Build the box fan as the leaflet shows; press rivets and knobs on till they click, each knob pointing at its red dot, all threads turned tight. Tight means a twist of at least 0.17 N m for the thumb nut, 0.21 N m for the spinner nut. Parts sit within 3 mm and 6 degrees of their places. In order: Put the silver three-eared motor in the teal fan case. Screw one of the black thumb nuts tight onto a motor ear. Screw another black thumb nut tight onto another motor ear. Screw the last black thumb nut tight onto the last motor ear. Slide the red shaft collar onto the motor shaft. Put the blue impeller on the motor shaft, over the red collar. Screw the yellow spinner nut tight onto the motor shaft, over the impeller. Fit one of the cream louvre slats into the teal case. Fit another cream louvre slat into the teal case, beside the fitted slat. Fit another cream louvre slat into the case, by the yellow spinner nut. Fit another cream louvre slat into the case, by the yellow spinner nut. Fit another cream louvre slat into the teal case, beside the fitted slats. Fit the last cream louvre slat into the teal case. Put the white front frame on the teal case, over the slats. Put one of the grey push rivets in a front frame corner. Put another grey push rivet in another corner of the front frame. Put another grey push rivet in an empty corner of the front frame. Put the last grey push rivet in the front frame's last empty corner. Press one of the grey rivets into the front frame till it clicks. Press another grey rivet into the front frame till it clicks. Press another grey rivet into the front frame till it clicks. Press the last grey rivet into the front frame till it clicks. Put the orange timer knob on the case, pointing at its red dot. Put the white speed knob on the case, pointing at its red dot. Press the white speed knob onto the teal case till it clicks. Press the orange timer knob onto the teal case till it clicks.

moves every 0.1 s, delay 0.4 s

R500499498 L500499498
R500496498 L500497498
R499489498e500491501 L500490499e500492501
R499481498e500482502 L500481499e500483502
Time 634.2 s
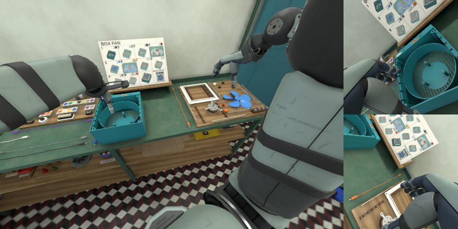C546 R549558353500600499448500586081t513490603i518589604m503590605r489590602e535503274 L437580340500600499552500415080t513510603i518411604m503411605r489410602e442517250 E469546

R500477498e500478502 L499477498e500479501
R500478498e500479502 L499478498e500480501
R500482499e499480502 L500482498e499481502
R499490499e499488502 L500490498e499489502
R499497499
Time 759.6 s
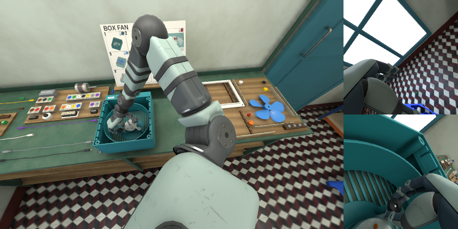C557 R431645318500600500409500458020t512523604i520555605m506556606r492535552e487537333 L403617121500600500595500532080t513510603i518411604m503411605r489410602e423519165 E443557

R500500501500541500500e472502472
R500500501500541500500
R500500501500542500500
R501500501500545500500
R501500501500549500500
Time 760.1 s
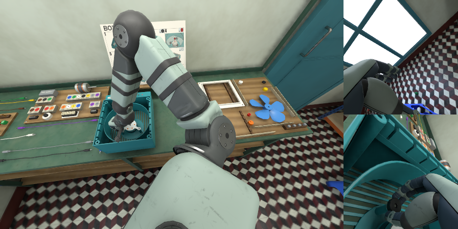C557 R431645319500600500411500545020t513523604i520555605m506555605r492535551e480532323 L403617121500600500595500532080t513510603i518411604m503411605r489410602e423519165 E443557

R501500501500553500500
R501500501500554500500e482523486
R501500501500554500500
R502500501499554500500
R502500500499549500500e488522487
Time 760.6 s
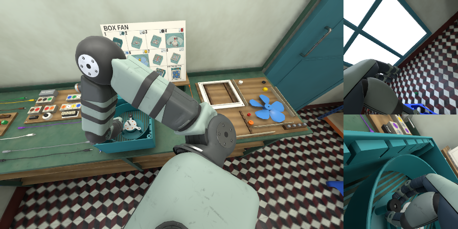C557 R431644319500600500473500596020t513522604i520554605m506555605r492535551e466536306 L403617121500600500595500532080t513510603i518411604m503411605r489410602e423519166 E443557

R502500500499542499500
R502500500499537500500e491517488
R501500500499536500500e493516489
R501500500499535500500e494516491
R501500500499535500500
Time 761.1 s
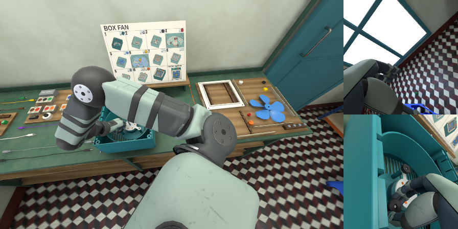C557 R432644319500600501563500578020t513522604i520554605m506554605r492535551e458548300 L403617121500600500595500532080t513510603i518411604m503411605r489410602e423519165 E443557

R502500500500535500500e496516499
R502500500500535500500
R502500500499534500500e501511512
R502499500499534501500
R502499500500535500500e506505523
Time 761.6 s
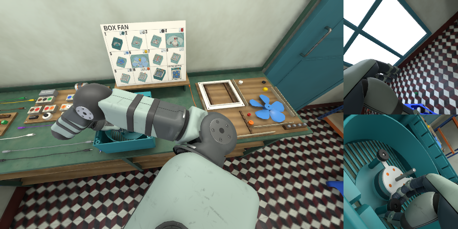C557 R431644319500600500598500520019t513522604i520554605m506555605r492535551e455557296 L403617121500600500595500532080t513510603i518411604m503411605r489410602e423519165 E443557

R501499500500535500500
R501499500499526500500e508503522
R502499500499512500500
hold
hold
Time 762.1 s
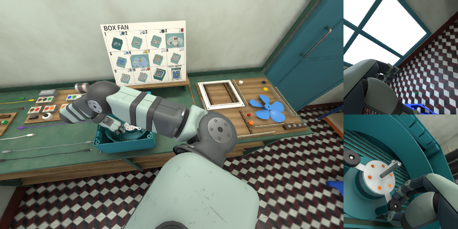C557 R432645319500600501590500456019t512523604i520554605m506555605r492535551e456562304 L403617121500600500595500532080t513510603i518411604m503411605r489410602e423519165 E443557

Rt501504499i500499500m499498499
R501500499500499501500t500501500i500499500m500499500
Rt500499500i500501500m500501500
hold
R502499500500501500500t500499500m500502500
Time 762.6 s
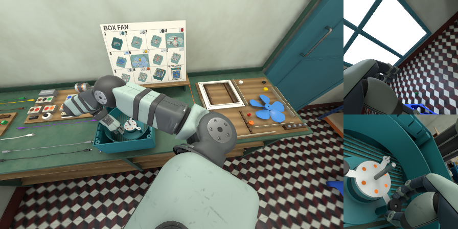C557 R432644319501600500581499441020t513523604i520554605m506556606r492535551e458562310 L403617121500600500595500532080t513510603i518411604m503411605r489410602e423519165 E443557

Rt500499500i500501500
Rt500496500i500503500m500504500
Rt500496500i500504500m500504500
Rt500497500i500504500m500504500r500500501
Rm500502500r500499503
R502500500r500499504
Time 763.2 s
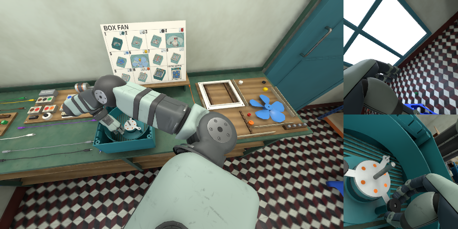C557 R431644319500600500581500441023t513521605i520556605m506557606r492535551e459562310 L403617121500600500595500532080t513510603i518411604m503411605r489410602e423519165 E443557

hold
Rr500500502
R502500500
hold
hold
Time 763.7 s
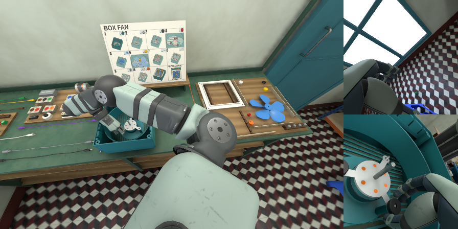C557 R431644319500600500581500441031t513517605i520561605m506562606r492534553e458562310 L403617121500600500595500532080t513510603i518411604m503411605r489410602e423519165 E443557

R502499500500477500500
R502499500500454500500
R501498499501447500500
R501499500501447501500
R502500501500447501500
R502500501500447500500e503478481
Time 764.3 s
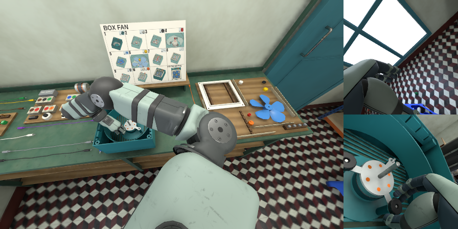C557 R432645319500600500592500462031t513517605i520561605m506562606r492534555e457561306 L403617121500600500595500532080t513510603i518411604m503411605r489410602e423519164 E443557

R502500501501447500500e505482495
R502500501501447500500i500501500e508483510
R500500502500446501500e510485522
R499500501500446501500e512484522
R499500501500447501500
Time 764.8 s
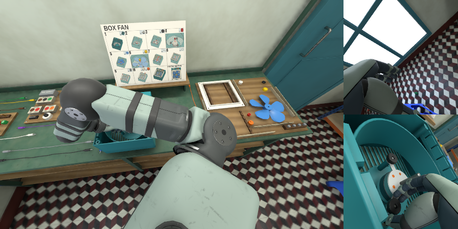C557 R432644319500600500581500558031t513517605i520561605m505561606r492534555e456549291 L403617121500600500595500532080t513510603i518411604m503411605r489410602e423519165 E443557

R501500500500447501500
R501499500500446501500
R501499500500447501500
R501499501501451501500
R501499501501455500500e520488522
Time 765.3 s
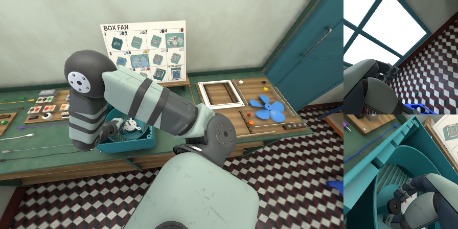C557 R431645319500600500493500600031t513517605i520561605m506561605r492534555e462539299 L403617121500600500595500532080t513510603i518411604m503411605r489410602e423519165 E443557

R501499501500467500500e513490509
R500498500500484501500
hold
hold
hold
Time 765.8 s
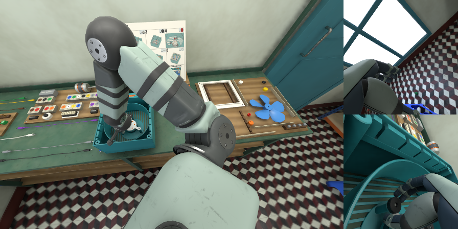C557 R432645319501600500417500556032t513517605i520561605m506562606r492534555e472531310 L403617121500600500595500532080t513510603i518411604m503411605r489410602e423519165 E443557

hold
Rt500502500i500498500m500498500
R501500500t500506500i500495500m500494500
R501501500500501500500t500509500i500491500
Rt500505500i500495500m500494500
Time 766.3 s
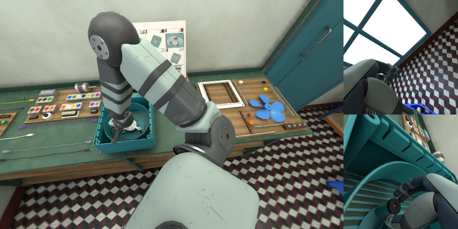C557 R431644319500600500413500550032t513517605i520561605m506561606r492534555e474529312 L403617121500600500595500532080t513510603i518411604m503411605r489410602e423519165 E443557

R501500500500501500500t500499500i500495500m500494500
R501500500500501500500t500505499i499497499m500497499
R501500500500502500500t501517495i499492498m499494497r500500498
R502500500500504500500t503526490i498489496m499490495
R502500501500512500500t503521493i499491497m499492496r500500497
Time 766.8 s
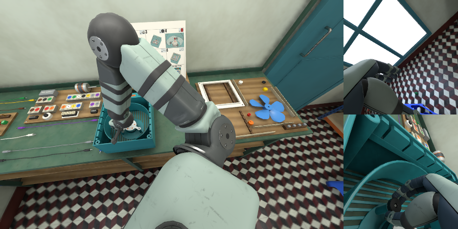C557 R431645319500600500414500550021t513522605i520555606m506555606r492534555e473530312 L403617121500600500595500532080t513510603i518411604m503411605r489410602e423519165 E443557

R501500501500520500500t503520493i498490497m500491496
R501499501500524500500t504522492i498488496m500489495r500500498
R501500501500525500500t505525490i497487496m500488495r500500498
R502500501500526500500t507528489i497486495m499486494r500500498
R502499501500526501500r500500498e491508490
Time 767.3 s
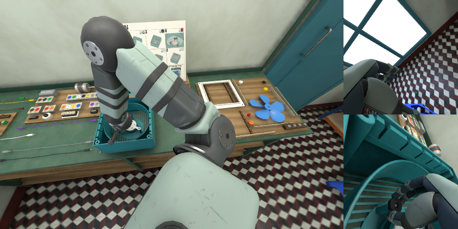C557 R431645319500600500421500561017t511524604i521554605m505554605r492534553e471530308 L403617121500600500595500532080t513510603i518411604m503411605r489410602e423519165 E443557

R501500501500525501500t510527489r500500498e493510499
R501500501500525500500m499488495r500501498
R502500501500525500500
R502500501500523500500
R502500501499515500500t514528488r500501499
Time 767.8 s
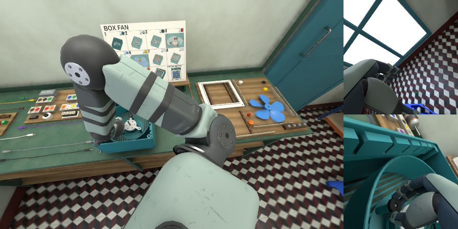C557 R431645319500600500458500591016t508525604i520553605m505553605r492534550e465533299 L403617121500600500595500532080t513510603i518411604m503411605r489410602e423519166 E443557

hold
Rt515528488m500486493
hold
Rt512522492i498491497m500489495
Rt503508498i499497499m499496499
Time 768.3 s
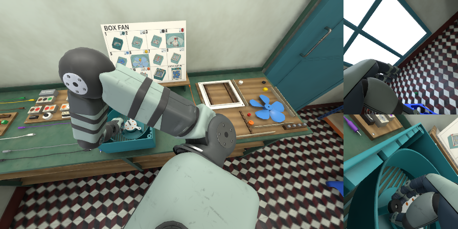C557 R431645319499600500492500600016t506525604i520552605m505555606r492535548e463537297 L403617121500600500595500532080t513510603i518411604m503411605r489410602e423519166 E443557

R503500501500500499500t499500500i499500500m499501500
Rt499500500i500501500
Rt500499500m499502500
R502499500i500500499
R501496500t500498499i500502499m500504500
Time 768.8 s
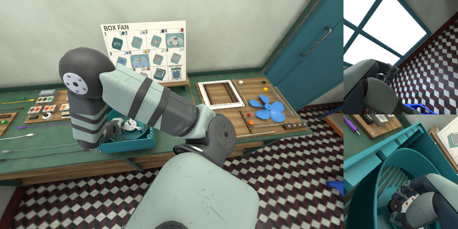C557 R431645319499600500492500600017t507523604i520553605m506554605r492535547e462537297 L403617121500600500595500532080t513510603i518411604m503411605r489410602e423519166 E443557

R501491500t502494500i500507500m500506500r500499502
R501488500t504491500i500510500m501507500r500499504
R501491500t504495501i500507501r500499505
Rt503498500r500499505
Rt502501500r500499504
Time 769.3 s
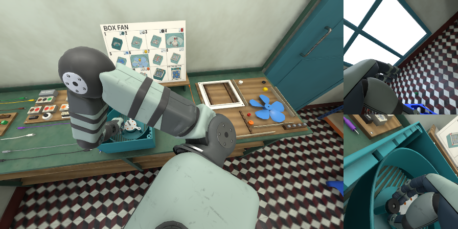C557 R432644319500600500493500600023t507521604i520555605m505558605r492535547e462537297 L403617121500600500595500532080t513510603i518411604m503411605r489410602e423519165 E443557

Rr500500503
hold
Rt501500500m500499500
R501491500t501503500i500498500m500498500
R501478500t501513498i499493499m500493498r500500499
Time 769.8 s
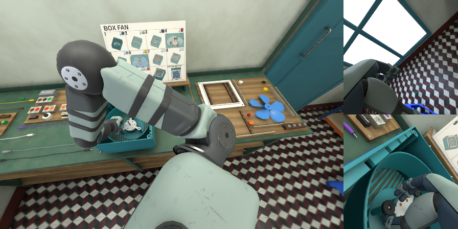C557 R432641319500600500492500600036t511515604i520564606m505564606r492533554e464534297 L403617121500600500595500532080t513510603i518411604m503411605r489410602e423519165 E443557

R502465500t501503500i500497500m500498500r500500501
R502456500t500498500i500501500
R502457500t500494501i500503500m500503501r500500501
R502465500
R501478500m500501500
R501491500
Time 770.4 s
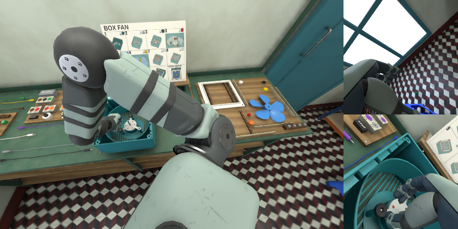C557 R432632319500600500492500600024t513523604i520559605m505559605r492534555e468528296 L403617121500600500595500532080t513510603i518411604m503411605r489410602e423519165 E443557

R501498501
hold
hold
hold
B499499499
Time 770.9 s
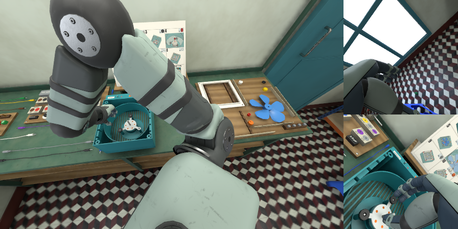C557 R431617319500600500492500600032t513517604i520562605m505562605r492534556e477518295 L403617121500600500595500532080t513510603i518411604m503411605r489410602e423519165 E443557

B494494491
B484483475
B473472459
B465465448
B462462443
B463463445
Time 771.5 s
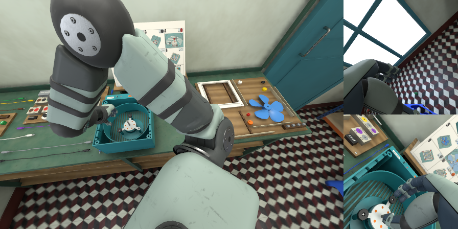C557 R432617319501600500492500600032t513517605i520562605m505562605r492534556e478518295 L403617121500600500595500532080t513510603i518411604m503411605r489410602e424519166 E443557

B468469453
B477478466
B489489483
B496493490
B493485482
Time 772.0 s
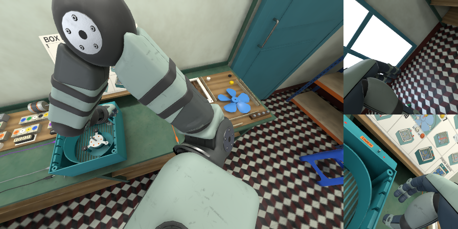C557 R432617319500600500492500600032t513517605i520562605m505562605r492534556e476517294 L403616121499600500595501532080t513510603i518411604m503411605r489410602e422519164 E443557

B485471466
B478459453
B475453445
B474452444
B476457449
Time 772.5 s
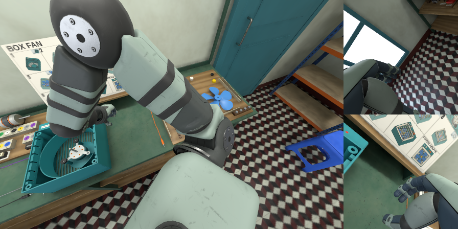C557 R432617320501600500492500600032t513517605i520562605m505562605r492534556e479518296 L403618122500600501595499532080t513510603i518411604m503411605r489410602e425519167 E443557

B481467460
B489480475
hold
hold
hold
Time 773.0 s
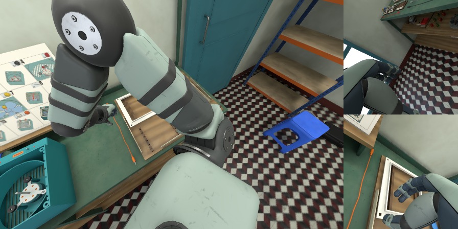C557 R431617318500600499492501600032t513517605i520562605m505562605r492534556e475518293 L402616120499600500595501532080t513510603i518411604m503411605r489410602e421519163 E443557

hold
hold
hold
hold
hold
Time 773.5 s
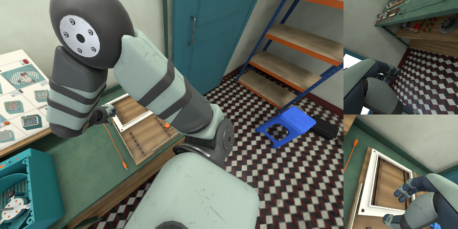C557 R431617319500600500492500600032t513517605i520562605m505562605r492534556e477518295 L403617121500600500595500532080t513510603i518411604m503411605r489410602e423519166 E443557

hold
hold
E504500
E521500
E549500
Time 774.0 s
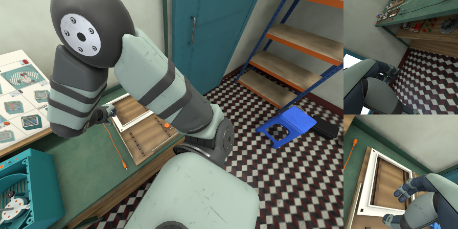C557 R431617319500600500492500600032t513517605i520562605m505562605r492534556e477518295 L403617121500600500595500532080t513510603i518411604m503411605r489410602e423519165 E443557

E583500
E612500
E633500
E641500
E636500
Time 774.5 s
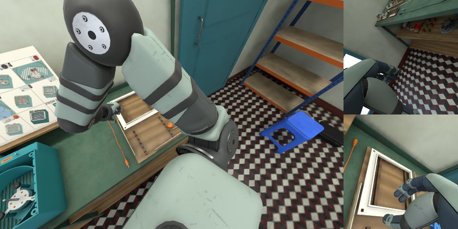C557 R439617324500600500500500600032t513517605i520562605m505562605r492534556e482518296 L394617129500600500597500525080t513510603i518411604m503411605r489410602e418519172 E447557

E618500
E589500
E553500
hold
hold
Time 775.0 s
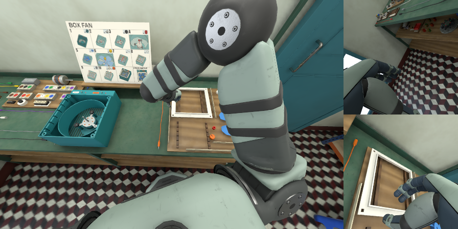C557 R510617343500600500563500578032t513517605i520562605m505562605r492534556e526518294 L353617219500600500591500458080t513510603i518411604m503411605r489410602e398519237 E486557

hold
hold
hold
hold
R518502499
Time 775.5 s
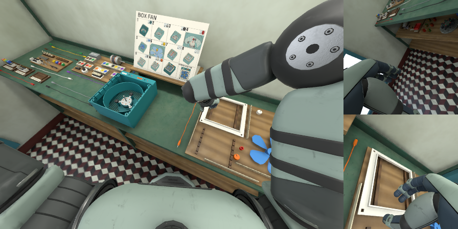C557 R543617334500600500584500554032t513517605i520562605m505562605r492534556e544518283 L356617265500600500574500432080t513510603i518411604m503411605r489410602e404519268 E504557

R535505499
R547507499
R552508499500499500500
R553508499
R553508499501499500500
R553508499
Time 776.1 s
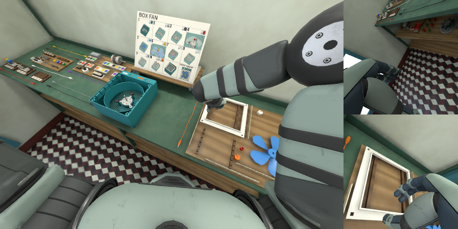C557 R553618334500600500584500554032t513517605i520562605m505562605r492534556e549518283 L356617265500600500573500432080t513510603i518411604m503411605r489410602e404519269 E504557

R553508499
R554507499
R554507499500499500500
R553508500
R553508500
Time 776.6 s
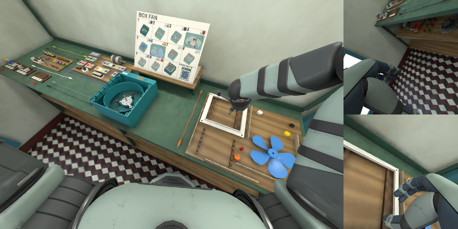C557 R582623334500600500583500555032t513517605i520562605m505562605r492534556e568519283 L355617265500600500573500432080t513510603i518411604m503411605r489410602e404519269 E504557

R553508499501499499500
R553508499
R553508499e530516490
R553508499e528518491
R553508499500499500500e523518493
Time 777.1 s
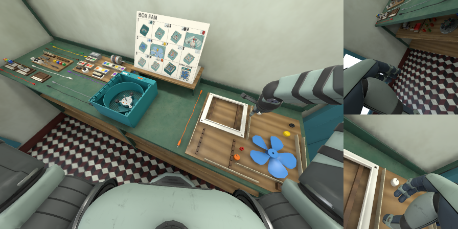C557 R610628334500600500583501556032t513517605i520562605m505562605r492534556e586524280 L355617265500600500573500432080t513510603i518411604m503411605r489410602e404519269 E504557

R553508499
R552508499
R552507499501499500500
R552507499
R552508498
